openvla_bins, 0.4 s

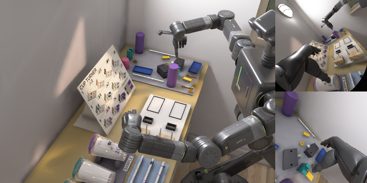R 240 -246 2003, 10 79 60, 18 -61 77, 92, tips 15 -8 124, 21 97 127, 4 101 126, -13 101 122, -28 101 104. L -10 155 1368, -4 41 91, -9 91 -41, 96, tips 15 12 123, 21 -106 124, 4 -106 125, -13 -107 122, -28 -104 102. Base. Camera 2029, 6 -77 -63

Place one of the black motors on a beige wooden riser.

145 140 179 125 162 151 245 128 128 128 128 128 128 128 128 128 128 128 128 128 128 128 128 128 128 128 128 128 255 128 128 128 128 128 128 128 128 128 128 128 128 128 128 128 128 128 128
